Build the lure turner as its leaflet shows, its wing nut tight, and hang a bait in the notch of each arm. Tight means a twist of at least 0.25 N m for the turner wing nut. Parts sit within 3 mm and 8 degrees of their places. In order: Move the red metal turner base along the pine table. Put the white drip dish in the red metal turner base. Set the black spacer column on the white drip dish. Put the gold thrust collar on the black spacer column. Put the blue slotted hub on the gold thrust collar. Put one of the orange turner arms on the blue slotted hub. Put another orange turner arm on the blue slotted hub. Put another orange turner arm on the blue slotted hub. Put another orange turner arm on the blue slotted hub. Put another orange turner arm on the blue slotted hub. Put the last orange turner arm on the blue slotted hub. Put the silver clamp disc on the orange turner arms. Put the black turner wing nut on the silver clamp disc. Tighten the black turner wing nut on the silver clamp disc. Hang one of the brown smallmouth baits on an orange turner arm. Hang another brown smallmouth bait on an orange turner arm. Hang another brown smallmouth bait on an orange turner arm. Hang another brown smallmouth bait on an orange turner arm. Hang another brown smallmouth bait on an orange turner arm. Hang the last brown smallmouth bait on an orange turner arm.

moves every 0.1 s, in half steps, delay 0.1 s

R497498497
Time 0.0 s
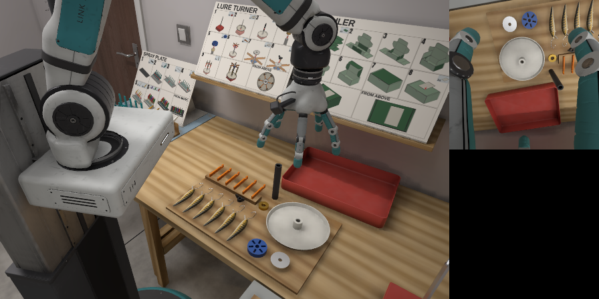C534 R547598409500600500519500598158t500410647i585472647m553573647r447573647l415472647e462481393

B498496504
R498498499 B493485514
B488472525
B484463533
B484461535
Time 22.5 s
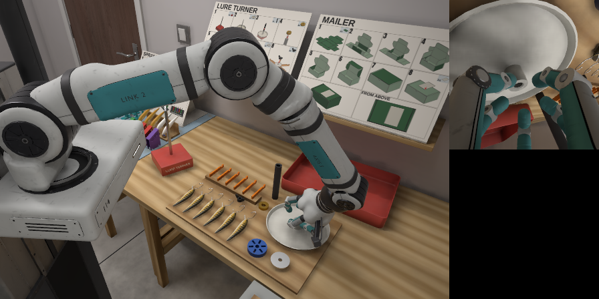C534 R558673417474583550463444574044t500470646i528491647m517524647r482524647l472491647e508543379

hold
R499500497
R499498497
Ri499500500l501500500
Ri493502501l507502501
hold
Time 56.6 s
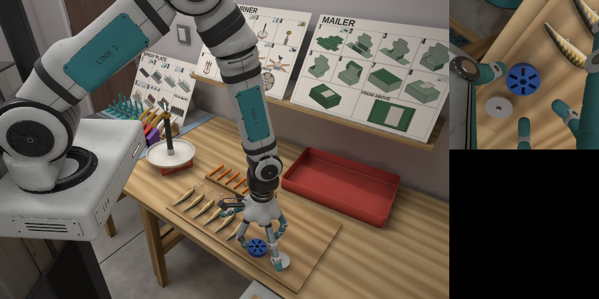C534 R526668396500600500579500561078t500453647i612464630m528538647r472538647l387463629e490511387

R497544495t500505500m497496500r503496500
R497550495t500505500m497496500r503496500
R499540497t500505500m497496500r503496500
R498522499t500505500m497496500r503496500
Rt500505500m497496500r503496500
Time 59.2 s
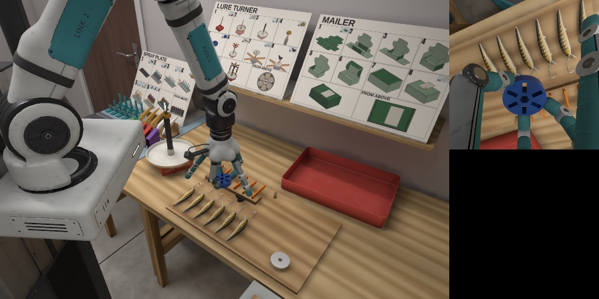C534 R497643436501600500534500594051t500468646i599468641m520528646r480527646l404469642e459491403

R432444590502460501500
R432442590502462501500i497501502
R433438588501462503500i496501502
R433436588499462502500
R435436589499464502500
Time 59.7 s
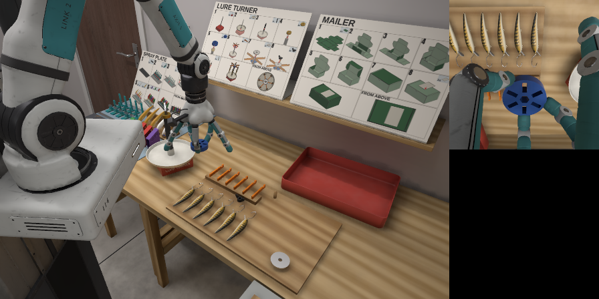C534 R479627460501600500498500600051t500468646i594469643m520528646r480527646l404469642e444486405

R435438589502464501500i497501501
R435440589502462501500
R432442590501462503500i497501502
R432448592501462503500
R432462592501460503500
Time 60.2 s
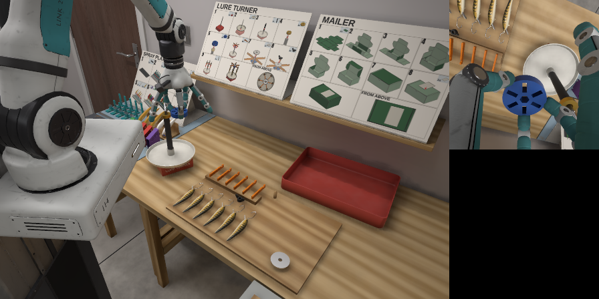C534 R461612485500600500464500593051t500468646i591470645m520528646r480527646l404469642e435486409

R433476588500460500500
R445494571500464500500i501500499
R461508551502472501500
R482508526501486503500
R494502506i499501500r509489495
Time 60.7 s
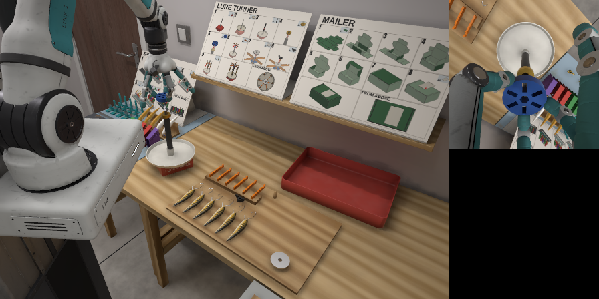C534 R449610503500600499439501579051t500468646i591470644m520528646r480527646l404469642e432491419

R501498498502500501500
hold
hold
R501508498502500501500
R501518496501498503500
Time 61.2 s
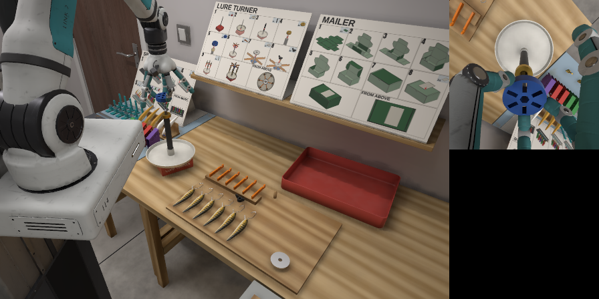C534 R449611503500600500439500579051t500468646i589471645m520528646r480527646l404469642e432491419

R502522494
R503522497
R501530498
R499538497
R499536497
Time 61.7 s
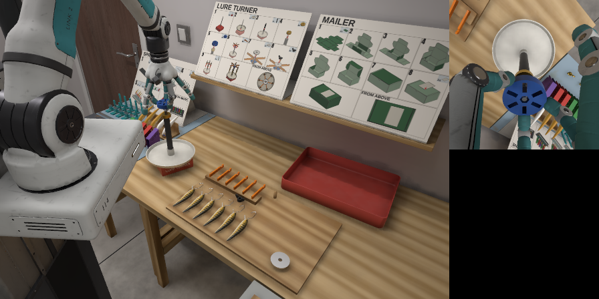C534 R449619503499600500438499579051t500468646i589471645m520528646r480527646l404469642e433494423

R501526498
R501520496
R499520496
R499520496
hold
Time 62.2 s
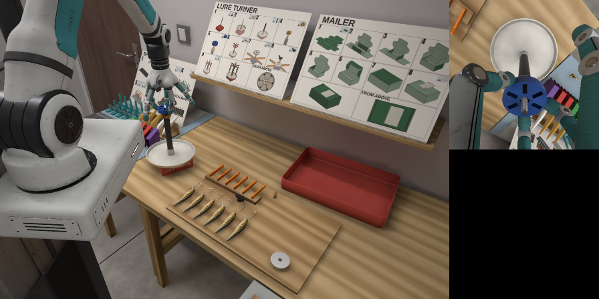C534 R449623503499600501439499579051t500468646i589471645m520528646r480527646l404469642e434495425

R499518496
hold
R499516496500500500500
R499512496502500501500
R502506494503500503500
R502502494505498504500
R501500496
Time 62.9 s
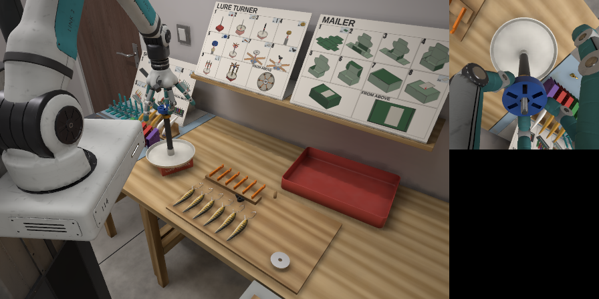C534 R449622503498600502438497579051t500468646i589471645m521528646r481527646l404469642e434495424

R499500496502494501500
R499500496502490501500
R499502496500490500500
R501502496500490500500
R501504498500490500500
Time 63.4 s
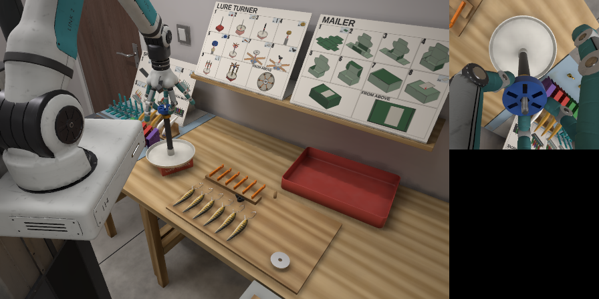C534 R449622503498600504433496574051t500468646i589471645m520528646r480527646l404469642e434494423

hold
R499504497500500500500
R499504497500506500500
R499504497499508502500
R499504496499510502500
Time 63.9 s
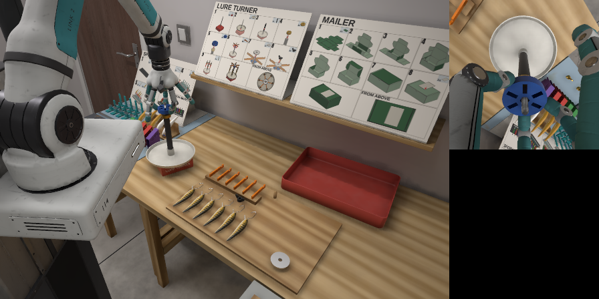C534 R449622503497600504433495574051t500467646i589471645m520528646r480527646l404469642e434494424

R499504496500510500500
R499504497500510500500
R499500497500510500500
R501498498500510500500
R501498498500510500500
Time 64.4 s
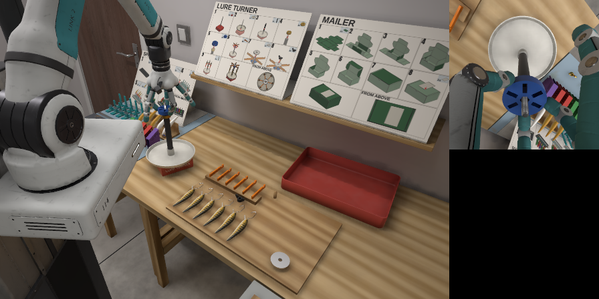C534 R449623503497600504440496580051t500467646i589471645m520528646r480527646l404469642e434495424

R501498498500510500500
R499498497502510501500
R499498497502510501500
R501500498500504500500
hold
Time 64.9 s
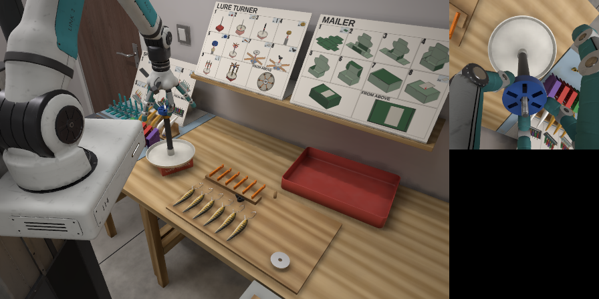C534 R449623503497600504448495585051t500467646i589471645m520528646r480527646l404469642e434494424

R499500497500494500500
R499498497500490500500
R501498498500490500500
R501500498500490500500
R499502497500492500500
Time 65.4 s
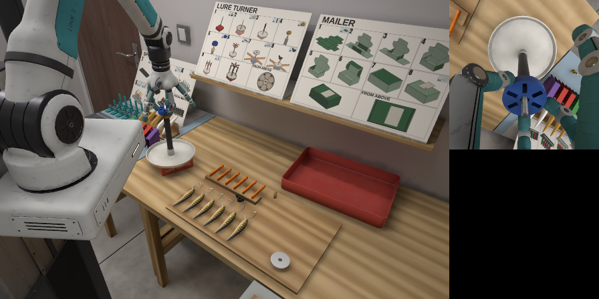C534 R449624503497600504442495581051t500467646i589471645m520528646r480527646l404469642e434495424

R499504497500494500500
R501508498
R501510498
hold
hold
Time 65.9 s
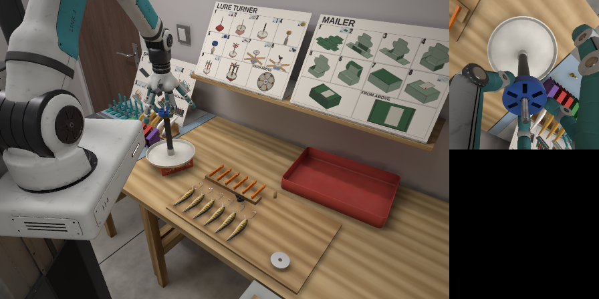C534 R449625503497600503439496579051t500467646i589471645m520528646r480527646l404469642e434496425

R499502497t500512495m493491496r507491496
Rt500504499m498497499r502497499
Rt500499500m500501500r500501500
hold
Rt500499500m500501500r500501500
Rm501501500r499501500
Rt500497500m502502500r498502500
Rt500494500i508497496m503504500r497504500l495498496
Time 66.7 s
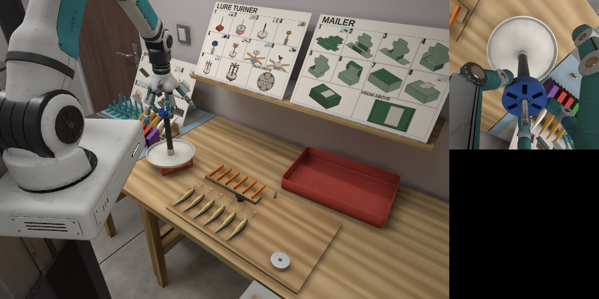C534 R449626503497600503439496579057t500464646i589471645m522530647r479530646l404469642e434496425

Ri513495493m502503500l491497493
R501492498i513495492l490497493
R501468496i513496491l489496491
R501440496i511496491l492497493
R502430494i509497493
